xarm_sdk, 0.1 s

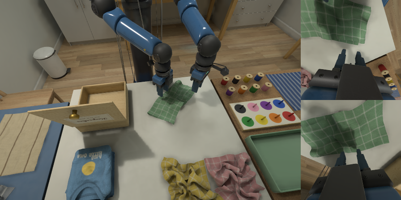R 381 75 51, 5 4 -100, 67 -74 0, 36. L 402 239 79, 2 3 -100, -70 71 0, 32. Base. Camera 826 -25 609, -58 4 -81, 12 99 -4
right.set_servo_cartesian([380.5, 74.8, 51.4, 179.9, -3.5, 42.3])
right.set_gripper_position(328)
left.set_servo_cartesian([401.8, 239.1, 78.6, 180.0, 2.0, -135.5])
left.set_gripper_position(292)
base.move(0.0, 0.0, 0.0)

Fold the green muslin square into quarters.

right.set_servo_cartesian([399.7, 66.2, 65.6, 179.9, -4.0, 44.5])
right.set_gripper_position(301)
left.set_servo_cartesian([388.0, 241.1, 81.7, 180.0, 3.1, -135.0])
base.move(0.0, 0.2, 0.0)
